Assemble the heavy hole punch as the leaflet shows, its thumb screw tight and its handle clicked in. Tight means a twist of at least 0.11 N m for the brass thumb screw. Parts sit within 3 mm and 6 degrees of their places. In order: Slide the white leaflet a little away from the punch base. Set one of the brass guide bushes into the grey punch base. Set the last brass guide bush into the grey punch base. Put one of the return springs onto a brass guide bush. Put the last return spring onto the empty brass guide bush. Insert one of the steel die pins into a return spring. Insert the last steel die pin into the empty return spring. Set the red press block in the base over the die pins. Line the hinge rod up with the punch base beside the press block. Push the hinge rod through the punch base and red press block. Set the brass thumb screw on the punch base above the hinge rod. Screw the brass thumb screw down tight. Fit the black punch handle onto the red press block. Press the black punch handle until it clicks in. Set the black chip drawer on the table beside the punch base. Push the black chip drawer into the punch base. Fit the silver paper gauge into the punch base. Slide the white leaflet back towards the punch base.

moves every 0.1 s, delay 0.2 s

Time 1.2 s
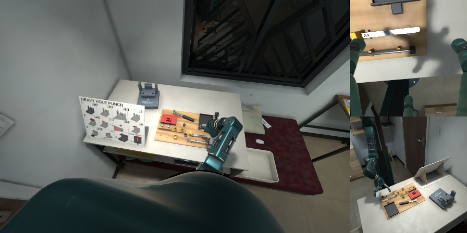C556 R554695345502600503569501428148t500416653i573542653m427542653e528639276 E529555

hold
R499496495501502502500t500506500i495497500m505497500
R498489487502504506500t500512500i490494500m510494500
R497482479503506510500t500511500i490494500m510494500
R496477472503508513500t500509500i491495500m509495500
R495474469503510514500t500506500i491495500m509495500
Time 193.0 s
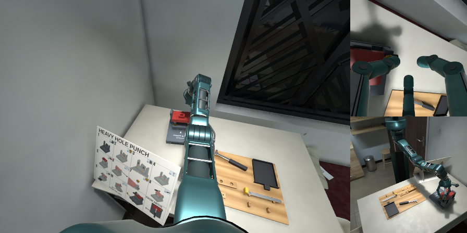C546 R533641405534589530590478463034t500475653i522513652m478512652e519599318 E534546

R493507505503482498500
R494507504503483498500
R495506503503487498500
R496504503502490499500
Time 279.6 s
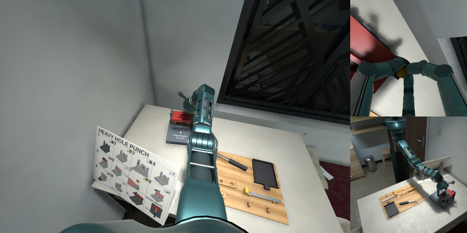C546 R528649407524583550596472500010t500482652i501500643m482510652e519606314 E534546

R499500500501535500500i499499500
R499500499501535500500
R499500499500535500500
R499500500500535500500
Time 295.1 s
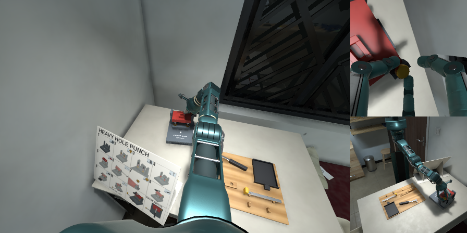C546 R528648408503583556589472536034t500475652i522513652m478513652e526596318 E534546

Rt500499500i496497500m499500500
R500501500500501500500t500504498i496498498m506497497
R500501500500502501500t500512495i487492493m515491492
R500501500500503500500t500515493i484491490m518489490
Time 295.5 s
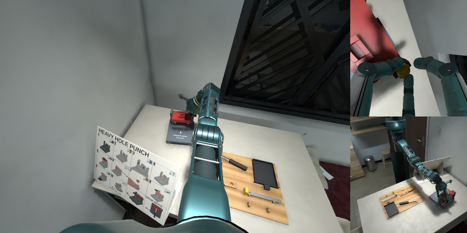C546 R528648408504583556590472535025t500479653i516509652m480511653e525597317 E534546

R500500500500507500500t500509497i494497497m511493495
R500500500500511500500
R500500500500513500500t500509496m512493494
R499500500500513500500t500512494i499499499m514492493
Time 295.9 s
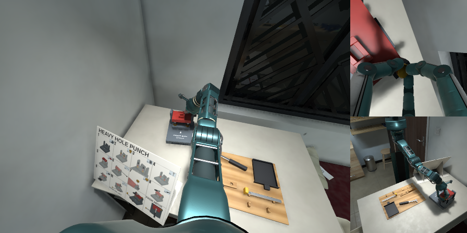C546 R528649407508583555592472528013t500481652i503502646m482510652e524601316 E534546

R499500500500514500500t500514493i495497497m516491491
R500500501500514500500t500516492i493496495m519489489
R500500501500513500500t500517492i493496495m521488488
R500500501501512500500t500519490i494496495m523487486
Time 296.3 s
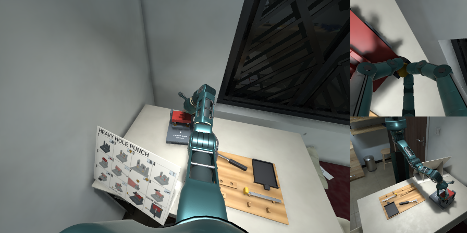C546 R528649407519583552596472509012t500481652i502501645m483510652e521606315 E534546

R500500501501508500500i496498497
R500500500500504500500i498499499m522487486
hold
hold
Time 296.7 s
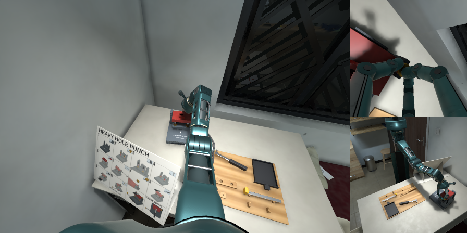C546 R528649407526583549596472496012t500481652i496498640m483510652e519607314 E534546

Rt500515493m517490490
Rt500505498m506496497
Rt500499500i501500500m499500500
R500500501t500499500i501501500m499501500
Rt500499500i502501501m499501500
Rt500498500i503502501m499501500
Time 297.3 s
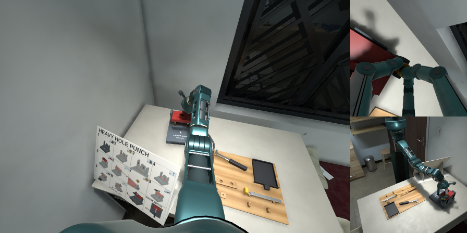C546 R528649407526583549596473496015t500479652i496498640m482510652e519607314 E534546

Rt500495500i509505504m496502500
Rt500494500i517510508m495503500
Rt500497500i519511509
Rt500500501i516509507m499500500
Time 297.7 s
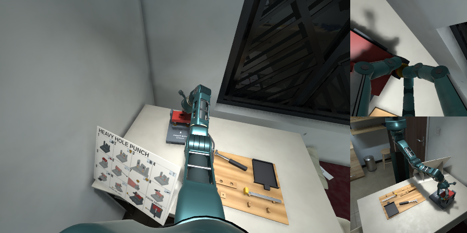C546 R528649407526583549596473495017t500475652i501501643m479512652e519607314 E534546

Rt500501500i510506504
Ri506503502
hold
Ri502501501
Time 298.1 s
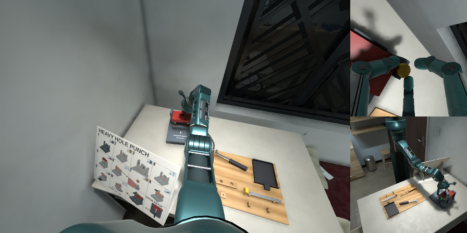C546 R528649407526583549596473495033t500474653i519511651m477513652e519607314 E534546

R500499500
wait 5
R500499500
hold
hold
hold
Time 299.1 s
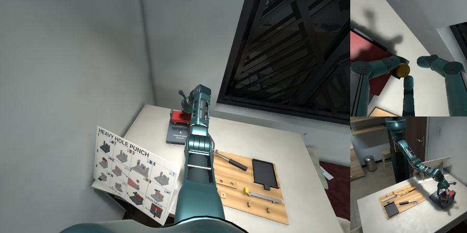C546 R528648407526583549596473495035t500474652i522513652m477513652e519607314 E534546

R500500500500492500500
R501500501500484500500
R502501501500480500500
R501502500500480500500
R499502500500480500500
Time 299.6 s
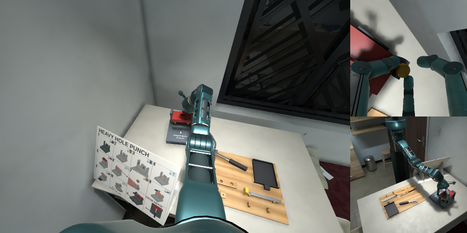C546 R528648408519583552596472510035t500474652i522513652m477513652e522604315 E534546

R499501499500482500500
R499500499500489500500
R500500499500496500500
hold
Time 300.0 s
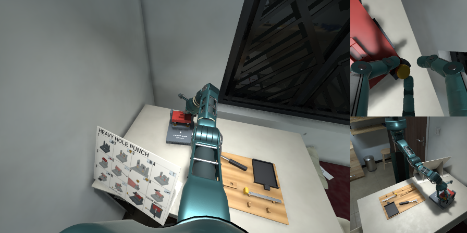C546 R528649408504583556589472535035t500474652i522513652m477513652e525596318 E534546

hold
R501501500t500505500i496498500m505497500
R501502500t500511500i491495500m509495500
R500501499500501500500t500505499i494496498m506496498
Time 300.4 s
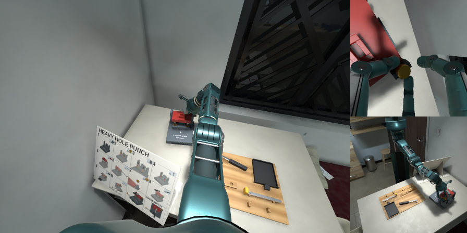C546 R528649408503583556589472536034t500475652i521512652m478513652e526596318 E534546

R500501499500502500500t500510495i486492492m514492492
Rt500517490i480489486m523487485
R499500500500501500500t500519490i481489487m524486484
R499499500500502500500t500520490i487493492m525486484
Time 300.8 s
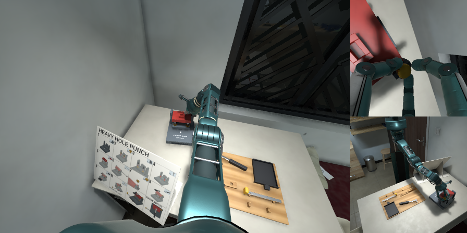C546 R528650407504583556590472535015t500480651i506504646m482510651e525597317 E534546

R499500499500503500500i489494493
R499500499500506500500
R499500499500510500500
R499500499500513500500
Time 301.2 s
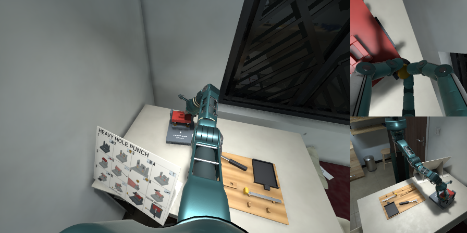C546 R528650407507583556591472530014t500481651i505503646m483510651e524600316 E534546

R499500499500514501500
R499500499500514501500
R499500498499513500500
R499500497499513500500
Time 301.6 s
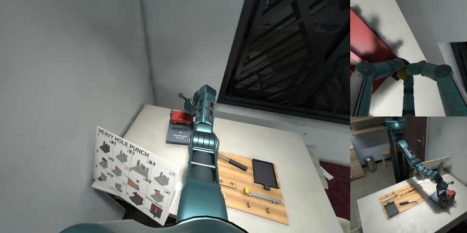C546 R528650408517583554595472513012t500481651i504502645m482510652e522605314 E534546

R499500497500513500500
R499500497500509500500
hold
Rt500518491i492496495m524485485
